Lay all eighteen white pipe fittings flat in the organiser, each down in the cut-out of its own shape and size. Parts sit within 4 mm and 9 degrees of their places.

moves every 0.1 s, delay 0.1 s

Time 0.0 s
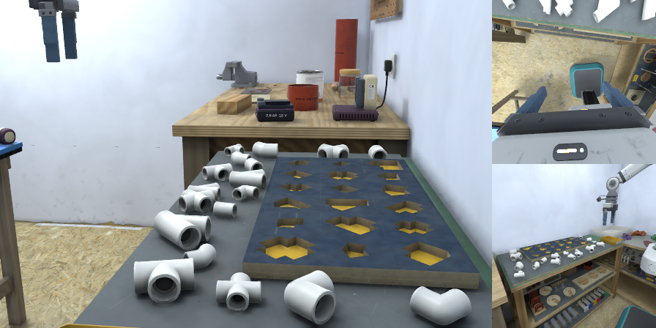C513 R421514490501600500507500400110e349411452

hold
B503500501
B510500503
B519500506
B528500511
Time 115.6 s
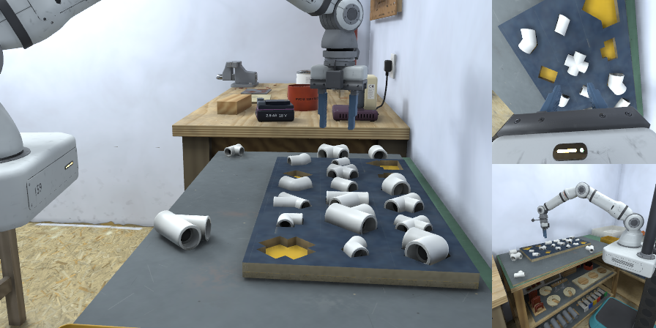C513 R552553530500600500591500458051e472461495

R498499502
R499500501
hold
R499499501500499500500
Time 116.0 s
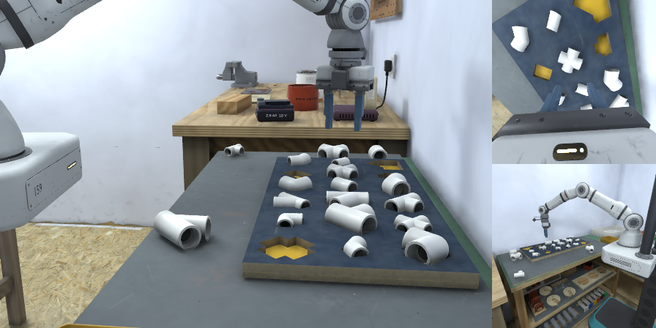C513 R553553528500600500590500457051e473461495

hold
hold
hold
R498500502500500500519 B500500500
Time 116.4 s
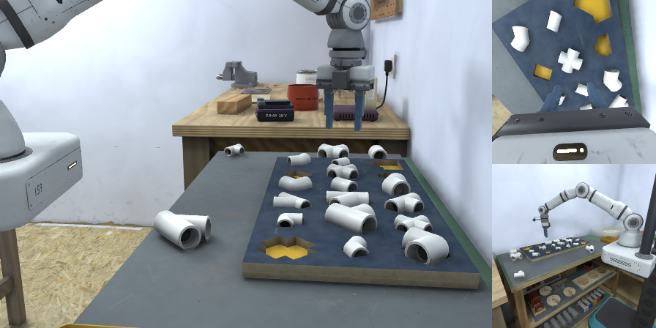C513 R553553529500600500590500457051e474461495

R490501514500498500500
R481503528501496499500
R473505541503489499500
R468506548505482499500
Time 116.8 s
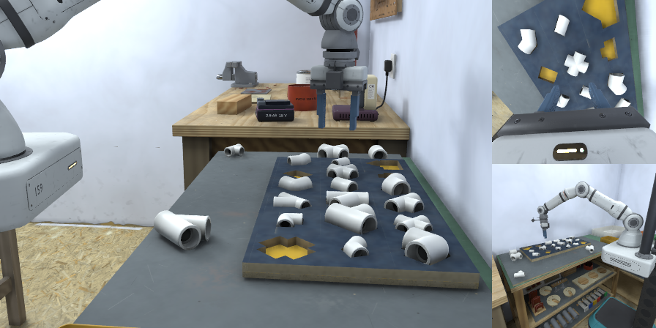C513 R549554535500600501592500460061e471460498

R466506552506477499500
R464506553507473499500
R464506553508471499500
R464506553508471500500
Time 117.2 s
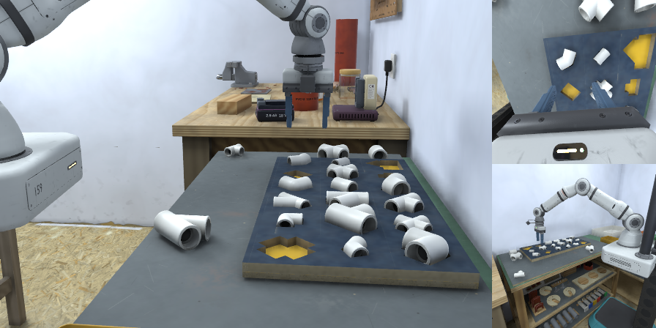C513 R535556557500600509600500493070e465457507

R463506553508471502500
R463506553508471503500
R463507552508472503500
R463506551508472504500
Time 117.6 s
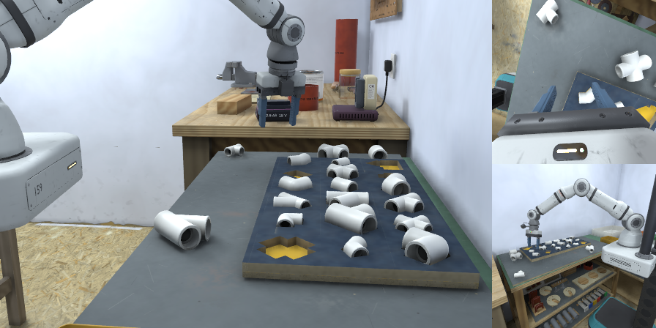C513 R519559581492598519593501537070e460461516

R462507551507471505500
R463508551506472505500
R465511549505477504500
R468515544504483504500
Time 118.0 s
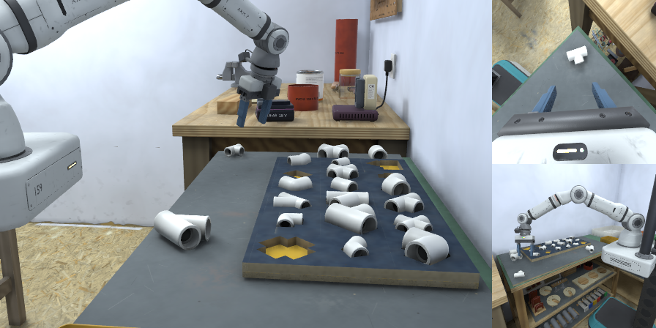C513 R502562603477595522569500572070e457473528

R476520532502490503500
R485522520501495501500
R493513509
R498504503
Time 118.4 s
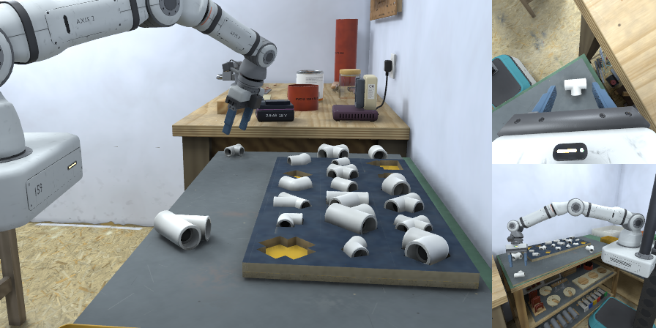C513 R492570618469593519555501584070e454489537

hold
hold
hold
R500512499
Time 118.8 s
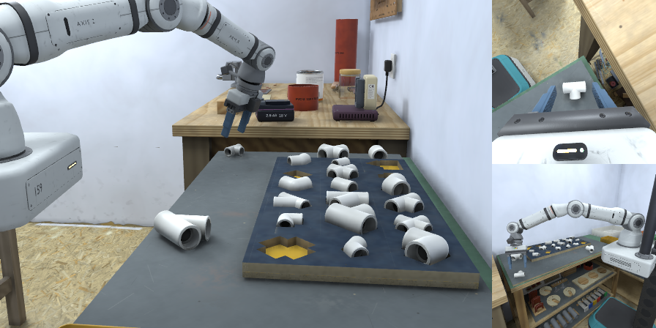C513 R491572619469593520555500584070e454490538

R500524499
R500526499
R500518499500500500460
R499509499500500500460
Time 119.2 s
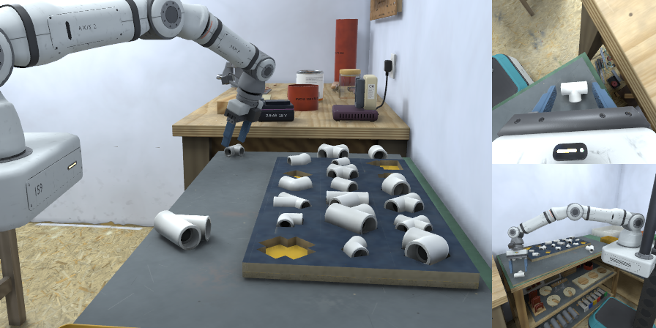C513 R492579619469593520555500584070e455495538

R499502500500500500460
R500500500500500500460
R500500500500500500490
R500500500500500500490
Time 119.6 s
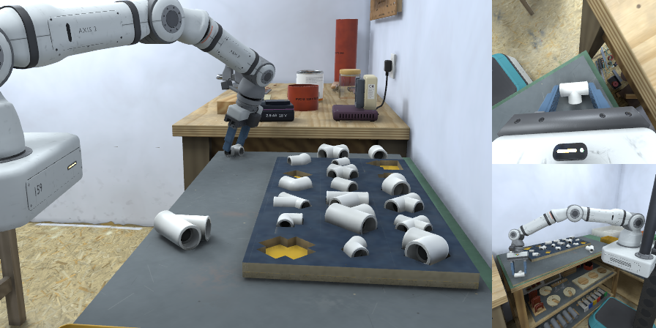C513 R491582618469593520554500584055e455497538

R500497500500500500490
R500483500
R501468499
R510458491500503500500
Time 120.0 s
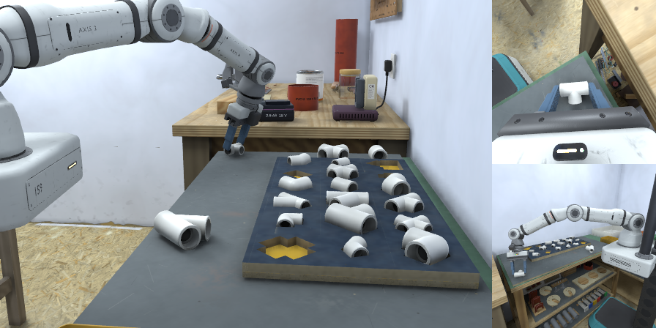C513 R491579618469593520555500584055e455495538

R521459481500508500500
R533473471500517500500
R541490465500527500500
R543499464499534500500
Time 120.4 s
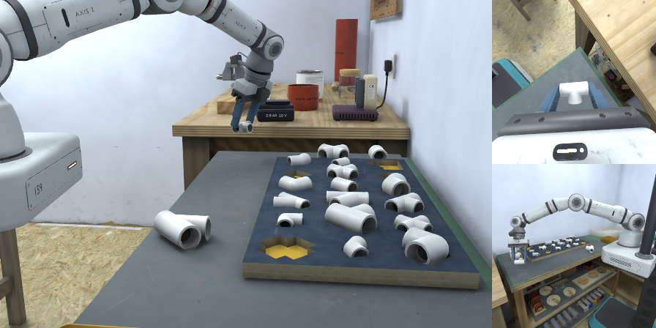C513 R500564611473593524566500575055e457480531

R541499466499537500500
R539499468500538500500
R539500468500539500500
R539500467500539500500
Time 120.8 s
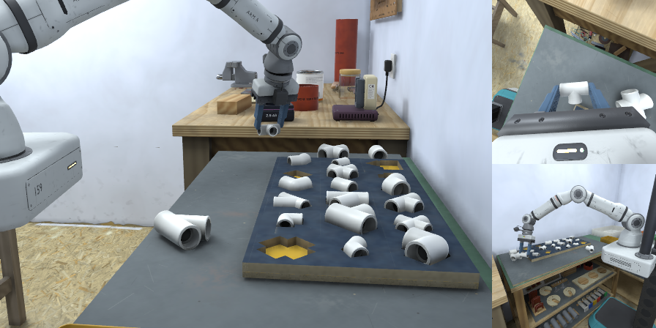C513 R518563596488593535595500530055e462469520

R539499466500539499500
R539499466499538499500
R539500465499538500500
R539500465500539500500
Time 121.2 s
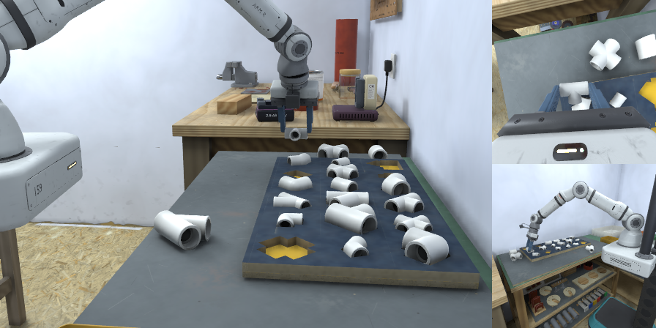C513 R535563581510593536596500472055e464463513

R538500464500539499500
R538499464500539499500
R538500464500539500500
R537500464499539500500
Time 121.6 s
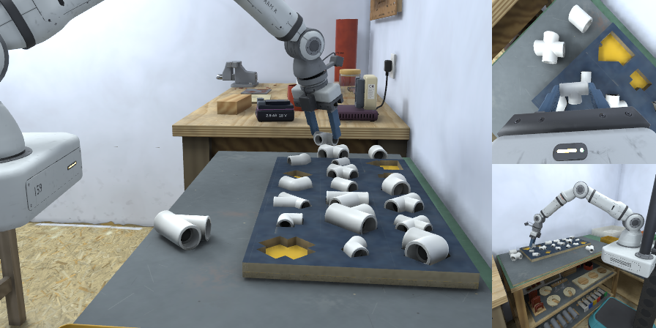C513 R552563565529593524564500423055e468462508

R537500463499539500500
R540500461499537499500
R542502458499533499500
R538508461500523500500
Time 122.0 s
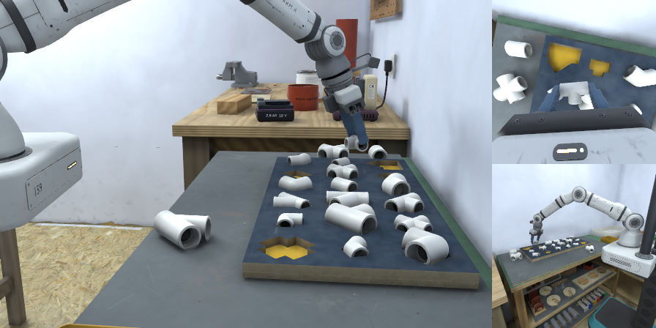C513 R569563548537593504511500401055e473470505

R532514468500513500500
R519520481
R506522494
R500514500500500499500
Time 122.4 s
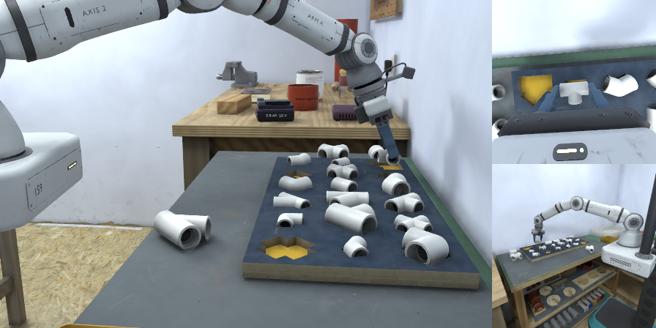C513 R582569535537593495488500401055e481483501

hold
R499500500
hold
hold
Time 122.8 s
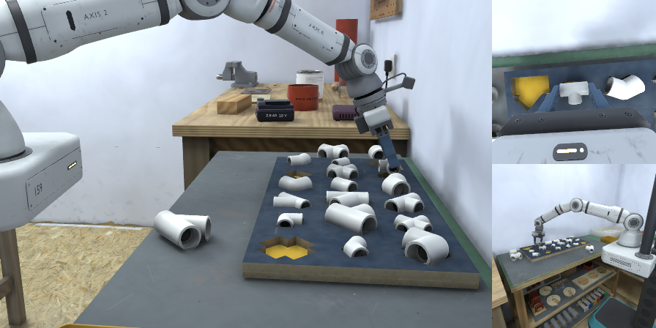C513 R582573535538592495488500401055e482485501

R500501500500501500500
R500503500
R500505500
R500506500
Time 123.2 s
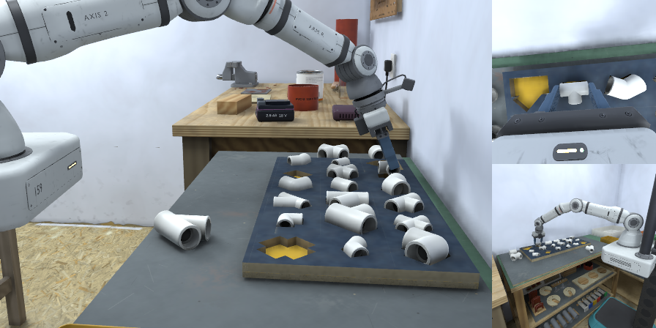C513 R582574535538592495487500401055e482486501

R499507499
R499507500
R500507500
R500507500
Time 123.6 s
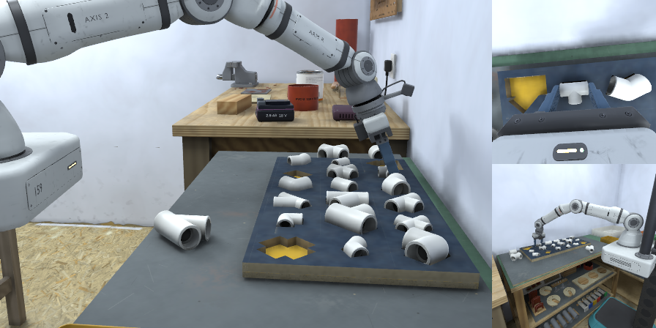C513 R582577535538592495487500401055e482487501

hold
hold
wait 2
R500500500500500500510
hold
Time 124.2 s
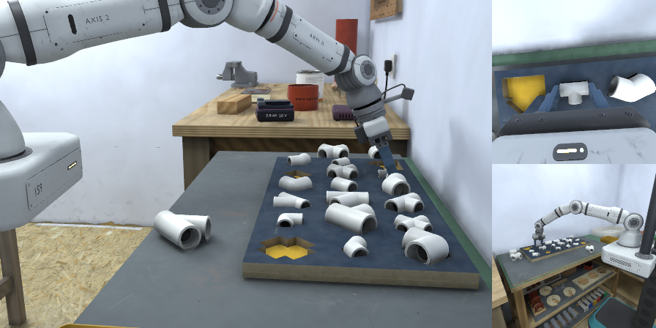C513 R582578534538592495487500401055e482489502

hold
hold
R500497500
R500486500
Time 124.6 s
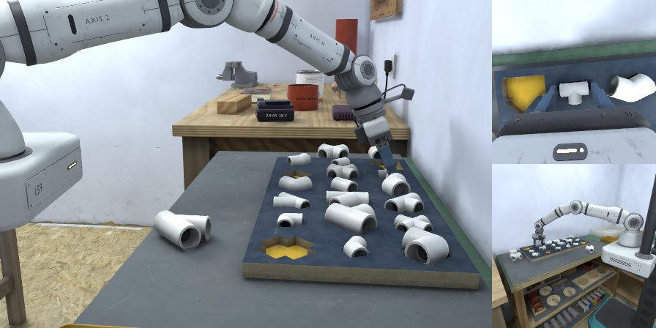C513 R582578534538592495487500401065e482489502

R498476503500500500490
R490474517500498500500
R482479533500494500500
R476488545500487500500
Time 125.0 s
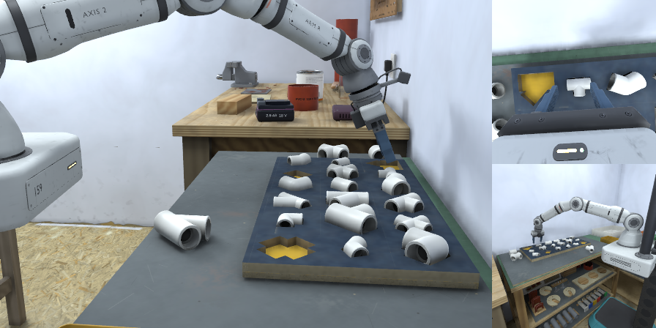C513 R580569539538592496489500401058e480483503

R474496550500480500500
R473500552500476500500
R472500553500476500500
R472499552500476500500
